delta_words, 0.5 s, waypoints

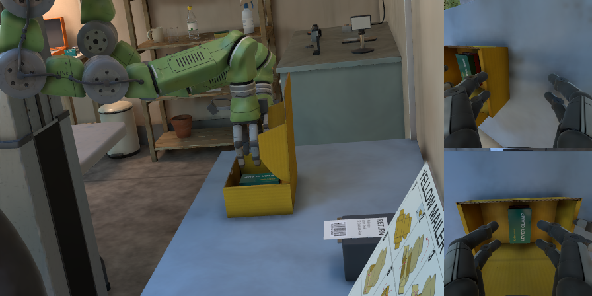R 6 486 1432, 0 100 0, 16 0 99, 64, tips 18 -40 146, 18 40 146, -18 40 146, -18 -40 146. L 42 537 1607, -7 89 -46, 15 47 87, 101, tips 18 58 147, 18 -59 146, -18 -59 147, -18 58 147. Base. Camera 594, -4 30 95, 99 13 0

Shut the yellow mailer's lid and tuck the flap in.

R left 1 up 21 near 7 tipaway 1 cw 12 tipright 2 close 21t500512500i500488500m500488500r500512500 L left 3 down 10 away 1 tipaway 3 close 15i500521502m500517502r500500500 B500500500
